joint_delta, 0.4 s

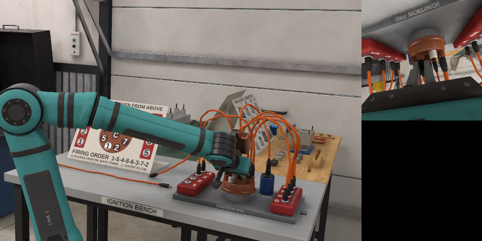R joints 51 -20 126 58 49 -81, 481 -297 120, 83 -1 -56, 1 100 0, 14. Base. Camera -795 -722 539, 87 45 -18, 46 -88 5

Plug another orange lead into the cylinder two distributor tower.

R498502502498497501498
